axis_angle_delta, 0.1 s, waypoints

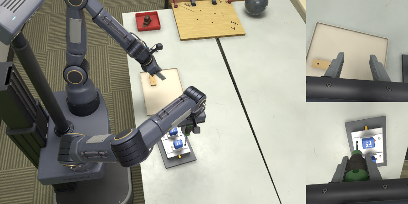R 520 -139 193, 1 0 -100, -100 -9 -1, 32. L 458 207 166, 54 1 -84, 14 -99 8, 51. Base. Camera 301 -703 1220, 7 57 -82, 99 -13 0

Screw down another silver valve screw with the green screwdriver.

right position: -0.2 0.2 -0.2; rotation: 0.00 0.01 -1.00 49.6; gripper: 0.1
left position: 0.0 0.1 0.1
base: 0.0 0.0 0.0
